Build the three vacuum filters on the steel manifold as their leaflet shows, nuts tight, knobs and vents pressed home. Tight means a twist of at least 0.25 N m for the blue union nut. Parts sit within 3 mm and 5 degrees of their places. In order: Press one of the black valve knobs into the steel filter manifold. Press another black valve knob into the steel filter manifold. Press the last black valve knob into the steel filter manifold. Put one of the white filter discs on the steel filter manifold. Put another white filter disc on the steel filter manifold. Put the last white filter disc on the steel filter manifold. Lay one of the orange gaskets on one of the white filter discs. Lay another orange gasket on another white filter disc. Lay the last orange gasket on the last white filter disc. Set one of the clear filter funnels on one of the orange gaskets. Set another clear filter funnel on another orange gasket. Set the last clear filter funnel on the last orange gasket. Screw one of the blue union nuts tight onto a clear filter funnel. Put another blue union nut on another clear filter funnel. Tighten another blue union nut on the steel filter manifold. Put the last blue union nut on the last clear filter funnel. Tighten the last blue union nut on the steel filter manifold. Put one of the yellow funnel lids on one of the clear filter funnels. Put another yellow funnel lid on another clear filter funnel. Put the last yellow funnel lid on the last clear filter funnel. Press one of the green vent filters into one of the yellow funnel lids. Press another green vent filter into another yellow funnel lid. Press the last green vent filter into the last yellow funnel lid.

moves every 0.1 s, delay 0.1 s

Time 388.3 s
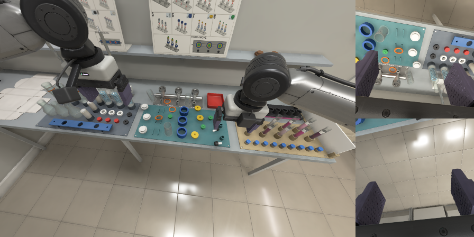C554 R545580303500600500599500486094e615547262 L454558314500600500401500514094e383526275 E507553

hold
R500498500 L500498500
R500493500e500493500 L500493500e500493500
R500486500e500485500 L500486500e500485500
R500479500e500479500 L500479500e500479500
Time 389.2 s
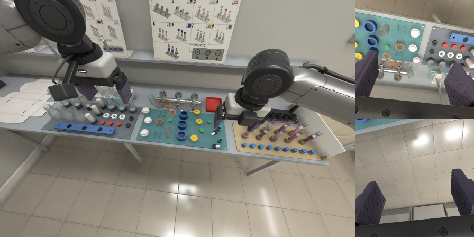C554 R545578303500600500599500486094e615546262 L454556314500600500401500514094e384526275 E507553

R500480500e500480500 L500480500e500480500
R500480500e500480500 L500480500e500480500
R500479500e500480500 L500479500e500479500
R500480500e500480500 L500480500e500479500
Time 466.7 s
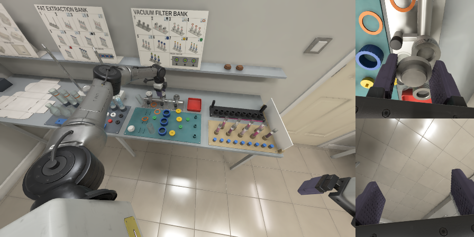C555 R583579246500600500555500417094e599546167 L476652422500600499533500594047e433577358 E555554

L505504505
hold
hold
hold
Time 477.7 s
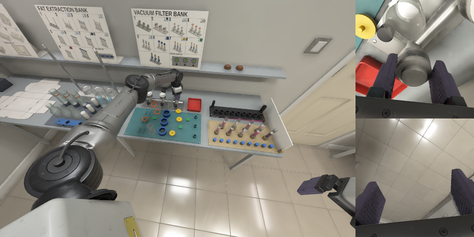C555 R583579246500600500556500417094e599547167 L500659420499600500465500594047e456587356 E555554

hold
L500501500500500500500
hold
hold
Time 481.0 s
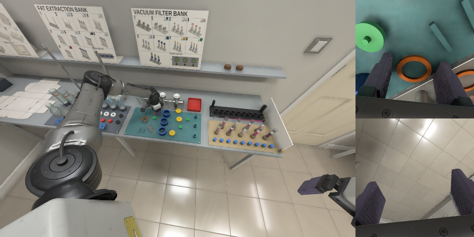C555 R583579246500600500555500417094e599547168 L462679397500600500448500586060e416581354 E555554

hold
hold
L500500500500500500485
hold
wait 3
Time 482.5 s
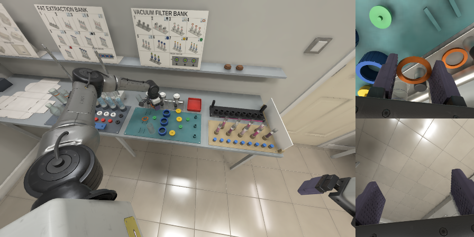C555 R583579246500600500555500417094e599547168 L463660400500600500448500586047e410574353 E555554

L520468540
L522483546e546503514
L522497546e556509513
L518506537e553513509
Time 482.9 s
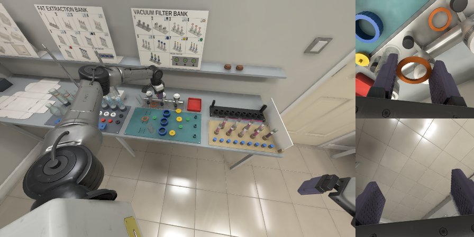C555 R583579246500600500555500417094e599547167 L471649417500600500448500586047e427576357 E555554

L510511520e534510503
L503510507e515506501
hold
hold
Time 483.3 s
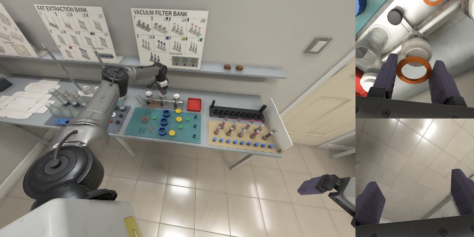C555 R583579246500600500556500417094e599547168 L475652424500600500448500586047e436579358 E555554

hold
hold
hold
L496503498
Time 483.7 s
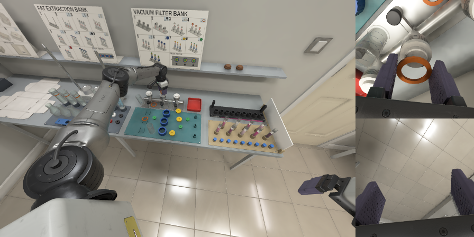C555 R583579246500600500555500417094e599546168 L475652424500600500448500586047e436579358 E555554

L493505497
L493506497
L497507499
L500507500
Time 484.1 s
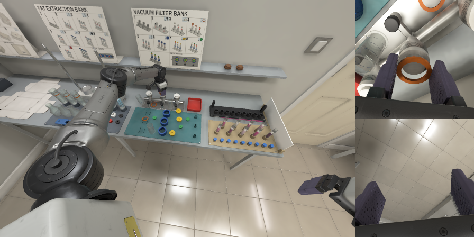C555 R583579246500600500555500417094e599547168 L473654424500600500448500586047e434579358 E555554

L500507500
L500507500
L500507500
hold
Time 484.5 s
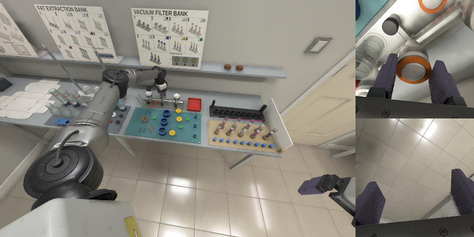C555 R583579246500600500555500417094e599547168 L473657424500600500448500586047e435580358 E555554

hold
hold
L500501500500500500511
hold
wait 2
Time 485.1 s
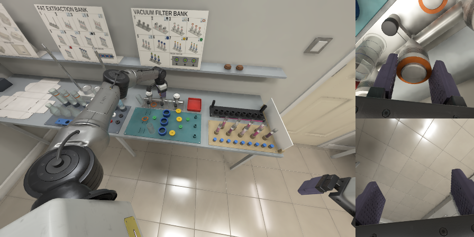C555 R583579246500600500555500417094e599547168 L473658424500600500448500586054e435581358 E555554

hold
hold
L500497500
L499492499
L494489492499498500500
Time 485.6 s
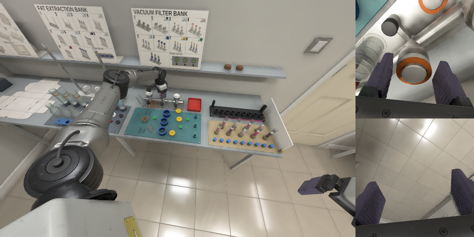C555 R583579246500600500555500417094e599547168 L473657424500600500448500586058e434580358 E555554

L484491480497494501500
L476494469495489502500
L472498464494486503500
L473501464493484503500
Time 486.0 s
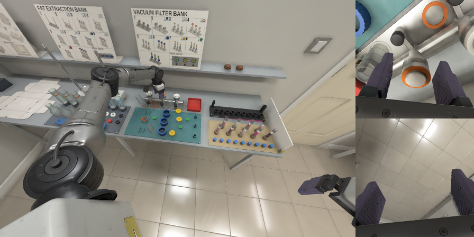C555 R583579246500600500556500417094e599547168 L466653415498600496439502580058e419576356 E555554

L475504464492483502500
L476506466491483501500
L476508467491483501500
L477511467492483501500
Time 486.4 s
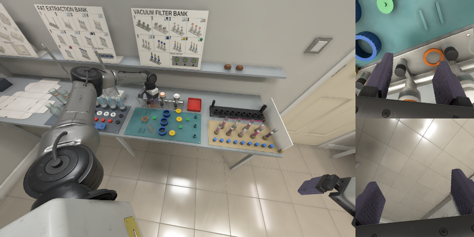C555 R583579246500600500555500417094e599547168 L455655400498599484422508562058e407574352 E555554

L477514467492483501500
L477518468492484500500
L477522468492485499500
L481522473494487499500
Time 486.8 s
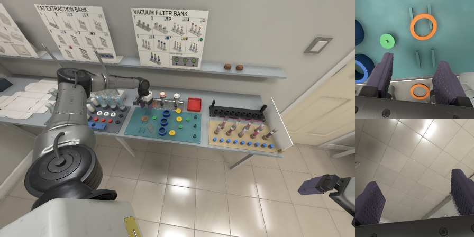C555 R583579246500600500555500417094e599547168 L446662387502596473410513541058e398573347 E555554

L487519481496492499500
L494512491498496500500
L498505497499499500500
hold
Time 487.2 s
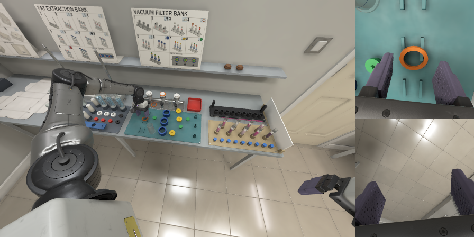C555 R583579246500600500555500417094e599547168 L441669380506595469406516530058e397573347 E555554

hold
L500506498
L501512495
L502515494
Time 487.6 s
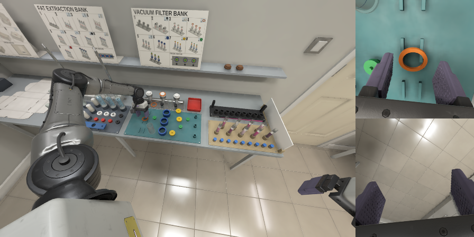C555 R583579246500600500555500417094e599547167 L441670380506595469406516530058e397574347 E555554

L501514495
L500511496
L500507498
L500504499
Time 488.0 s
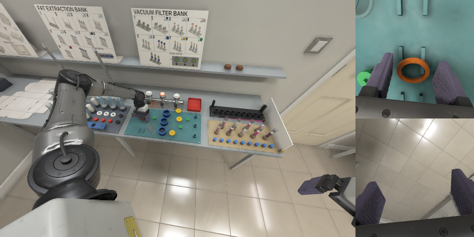C555 R583579246500600500555500417094e599546168 L441675378506595469406516530058e399575348 E555554

hold
L500500500
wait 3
L500500500500500501487
hold
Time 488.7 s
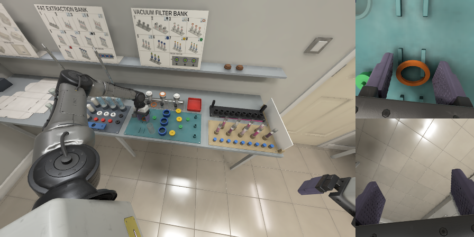C555 R583579246500600500555500417094e599547168 L441676377506595469406516530058e399575348 E555554

hold
hold
hold
hold
L500498500
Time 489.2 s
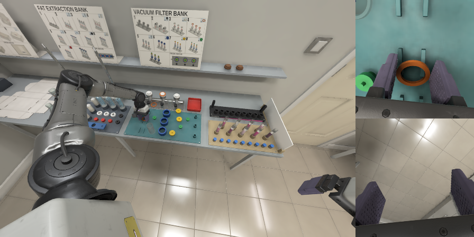C555 R583579246500600500555500417094e599547168 L441676377505595469406515530047e400575348 E555554

L500496500
L500488501
L500479502501499500500
L501467507503498500500
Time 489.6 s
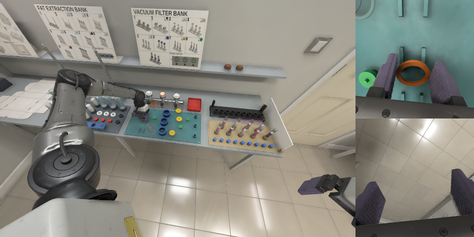C555 R583579246500600500555500417094e599547168 L441671378505595469406515530047e397573347 E555554

L501457515505497501500
L502455526507496502500
L504461537508496502500
L506471547509495502500
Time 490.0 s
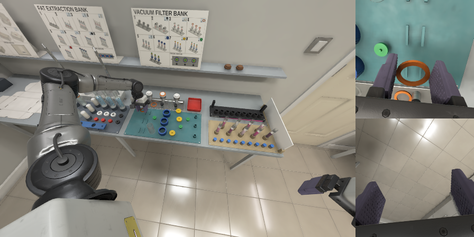C555 R583579246500600500555500417094e599546168 L442654388505598479404510526047e392569344 E555554

L506480552510495503500
L506488555510495503500
L506495557509495503500e534507519
L506501557508495502500e543508521
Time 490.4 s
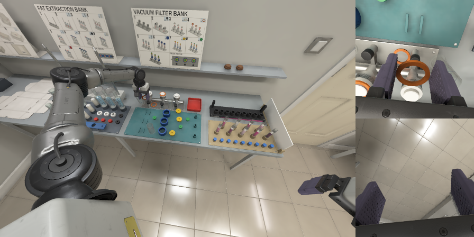C555 R583579246500600500555500417094e599547168 L445648410502600492402504520047e403572350 E555554

L507505555508496502500
L505509542506498502500
L502510522
L500509507
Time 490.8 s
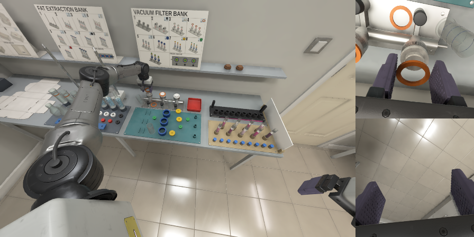C555 R583579246500600500556500417094e599547167 L447651427501600499401501516047e419577355 E555554

hold
L500502501
hold
hold
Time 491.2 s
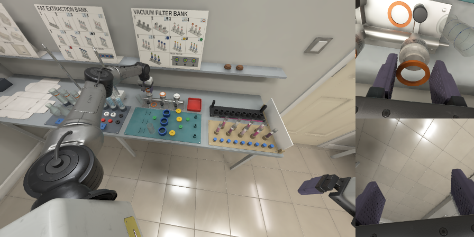C555 R583579246500600500556500417094e599547167 L447652428500600500401500517047e420577356 E555554

L499502496501499501500
L499505492
L499506494500500501500
L499507498
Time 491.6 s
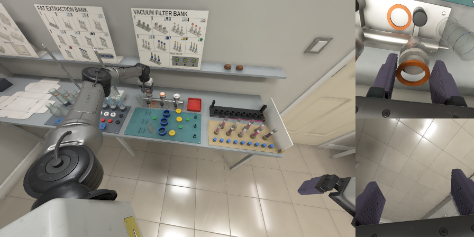C555 R583579246500600500555500417094e599547168 L446653425499600500401499516047e418577355 E555554

L501506500
L500506500
L499507500
L499507500
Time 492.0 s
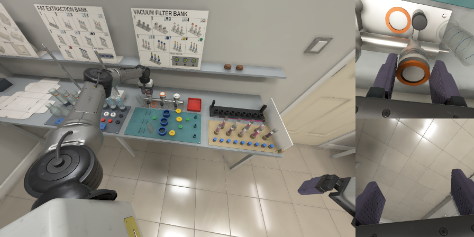C555 R583579246500600500555500417094e599547168 L446656425499600500401499516047e419578355 E555554

hold
L501501500
hold
hold
L500501500500500500510
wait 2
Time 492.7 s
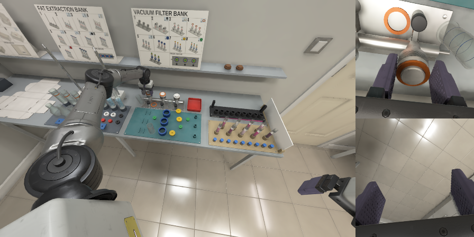C555 R583579246500600500555500417094e599547167 L446657425499600500401499516048e420579355 E555554

hold
hold
hold
L500496500
L501491500
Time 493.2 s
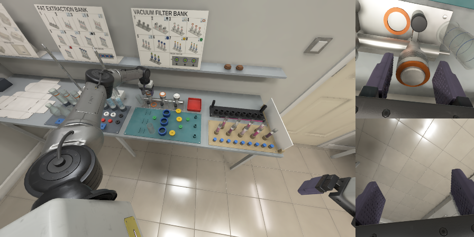C555 R583579246500600500555500417094e599547168 L446657425499600500401499516057e419579355 E555554

L501479499501505499500
L503464497503513499500
L509462490506520498500
L519476479507525497500
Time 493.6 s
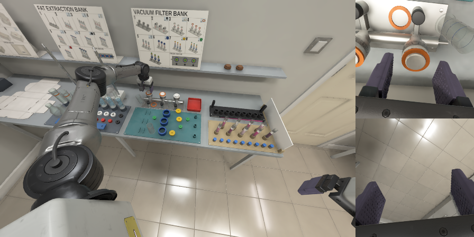C555 R583579246500600500555500417094e599547167 L448644424501600505405499532057e411573353 E555554

L523501474507527497500
L521524478507528496500
L515538485507528495500
L509543491506526494500
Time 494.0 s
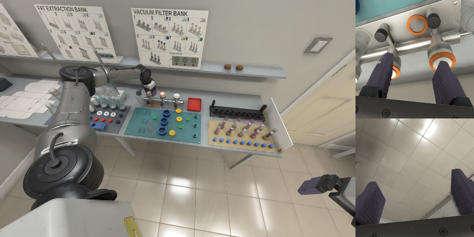C555 R583579246500600500555500417094e599547168 L456651415511599513425499566057e404573351 E555554

L505542494504522495500
L503538497503518496500
L502531499502513497500
L501522500502508498500
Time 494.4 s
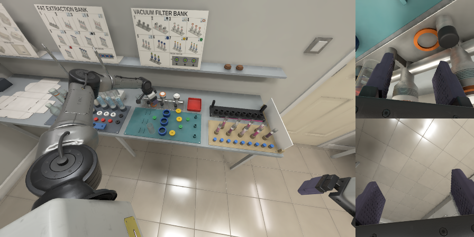C555 R583579246500600500555500417094e599547168 L458667413520597514446500584057e408577352 E555554

L500512500
L500504500
hold
hold
L500500500500500500460
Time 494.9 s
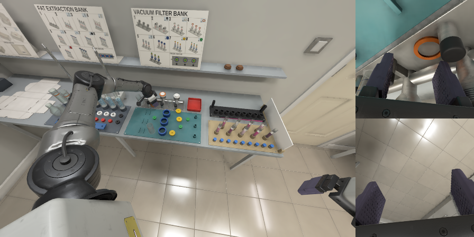C555 R583579246500600500556500417094e599547168 L458670413521597514448499585057e409579352 E555554

L500500500500500500460
L500500500500500500460
hold
L500500500500500500463
hold
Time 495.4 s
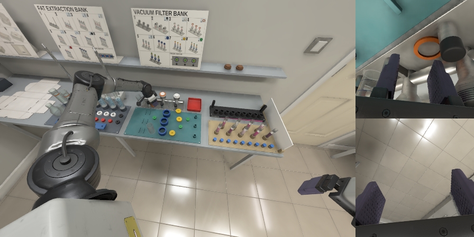C555 R583579246500600500555500417094e599547168 L458670413521597514448499585033e409579352 E555554

hold
hold
hold
hold
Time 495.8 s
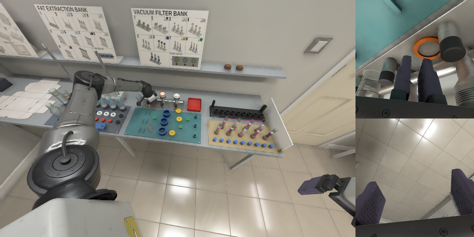C555 R583579246500600500555500417094e599547168 L458670413521597514448499585014e409579352 E555554

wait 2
L500504500e504500502
L502510501499501499500e509503503
L504514501e511506503
L503516501
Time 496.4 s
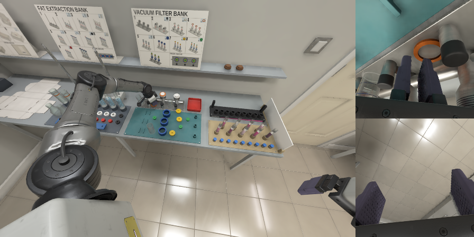C555 R583579246500600500555500417094e599547167 L459674413522597513449500586014e412580353 E555554

L502513501
L502509502
hold
L501501501
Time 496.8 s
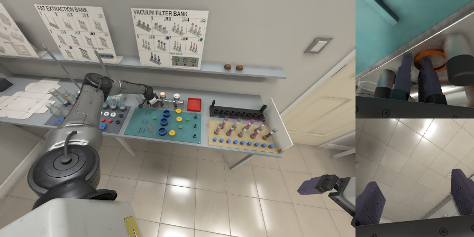C555 R583579246500600500555500417094e599547168 L460678414522597513449500586014e415583354 E555554

hold
hold
L500500500500500500493
hold
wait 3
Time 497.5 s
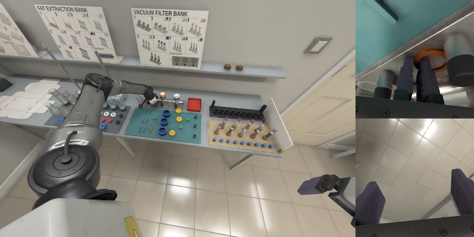C555 R583579246500600500555500417094e599547167 L460678414522597513449500586006e415583353 E555554

L500502499500500500497
hold
hold
L502499498500500500508
L503494496
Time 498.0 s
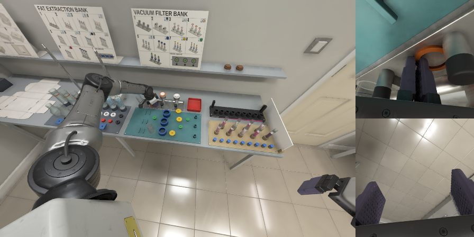C555 R583579246500600500555500417094e599547167 L460678414522597513449500586004e415583353 E555554

L503484497
L501473499
L497466498
L493464496
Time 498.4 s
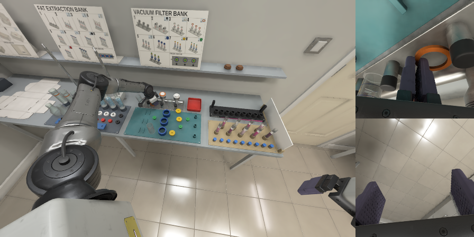C555 R583579246500600500555500417094e599547167 L461670413522597513449500586005e409578352 E555554

L485465491
L475469486
L464479480
L457493476
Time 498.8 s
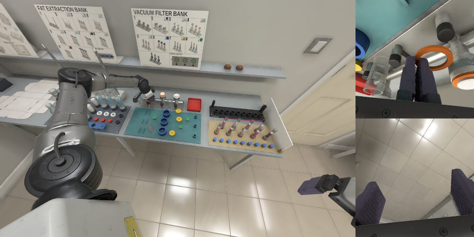C555 R583579246500600500555500417094e599547167 L453656409522596514449500586005e395571346 E555554

L457511475
L463526478
L473535484
L484538491
